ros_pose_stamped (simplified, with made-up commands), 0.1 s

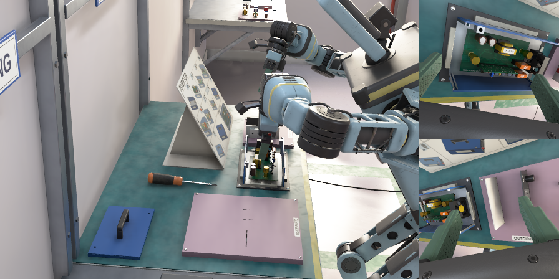R 447 -269 157, 29 43 -85, 2 -90 -44, 70. L 444 96 130, 12 -37 -92, 3 -93 38, 110. Base. Camera 482 1750 877, 6 -91 -41, -100 -8 3
right_pose: {position: {x: 0.4470, y: -0.2694, z: 0.1567}, orientation: {x: -0.963, y: 0.022, z: -0.147, w: 0.226}}
right_gripper: {position: 0.0700}
left_pose: {position: {x: 0.4439, y: 0.0961, z: 0.1296}, orientation: {x: 0.980, y: 0.024, z: 0.056, w: 0.190}}
left_gripper: {position: 0.1100}
base: {forward: 0.0000, left: 0.0000, turn_left: 0.000}

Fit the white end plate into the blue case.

right_pose: {position: {x: 0.4372, y: -0.2447, z: 0.1445}, orientation: {x: -0.981, y: 0.003, z: -0.173, w: 0.083}}
left_pose: {position: {x: 0.4471, y: 0.1474, z: 0.1410}, orientation: {x: 0.967, y: 0.029, z: 0.069, w: 0.242}}
base: {forward: -0.0001, left: -0.0001, turn_left: 0.000}
